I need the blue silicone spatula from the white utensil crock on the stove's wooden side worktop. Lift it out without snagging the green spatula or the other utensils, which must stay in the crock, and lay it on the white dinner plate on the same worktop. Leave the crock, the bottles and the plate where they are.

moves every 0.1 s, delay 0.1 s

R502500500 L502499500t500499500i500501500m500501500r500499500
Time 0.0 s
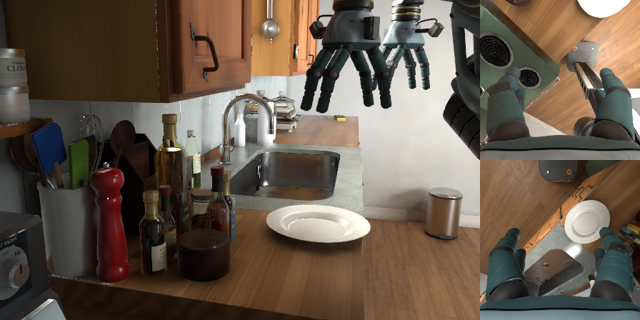C513 R589510492500600500414500448112t519434631i519566631m481566631r481434631e664469496 L543514417500600500586500552112t519566631i519434631m481434631r481566631e556476343

L495504499502499501500t500488500i500512500m500512500r500488500
L485510499506498503500
L470519498511496506500t500489500i500511500m500511500r500489500
L458526497515495508500t500489500i500511500m500511500r500489500e503527479
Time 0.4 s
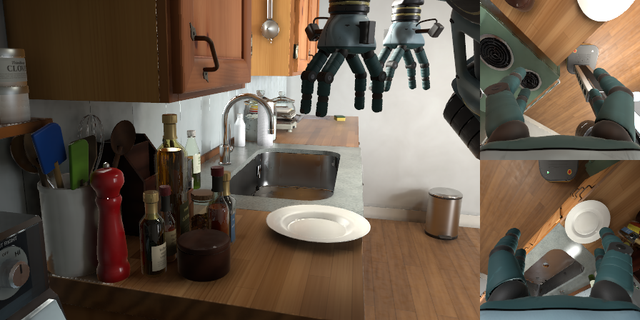C513 R589511492500600500414500449112t519434631i519566631m481566631r481434631e664469496 L539516417499600504585499553095t519555631i519444631m481444631r481556631e556477342

L449530496518494510500t500489500i500511500m500511500r500489500e509529476
L444531495520493511500t500490500i500511500m500511500r500489500e509535476
L443530496521492511500t500497500i500506500m500506500r500494500e508537477
L443528497522492511500t500488499i500519499m500519499r500481499
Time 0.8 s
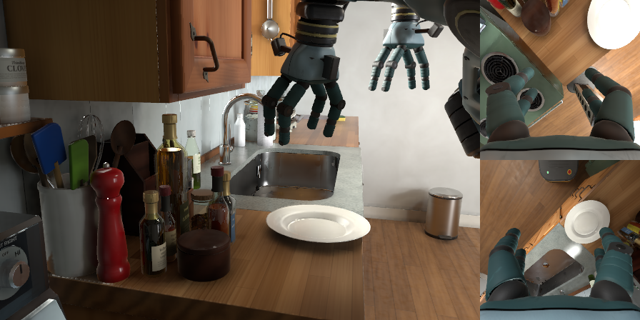C513 R589511492500600500414500448112t519434631i519566631m481566631r481434631e664469496 L522526416488596524581496558071t519543631i519456631m481456631r481544631e558487335

L444526497522492511500t500496500i500505500m500505500r500495500
L445524496522491510500t500489499i500517498m500517498r500483498
R502499499 L447521495522491510500t500505500i500493500m500493500r500507500
R502499499 L449518494522490510500
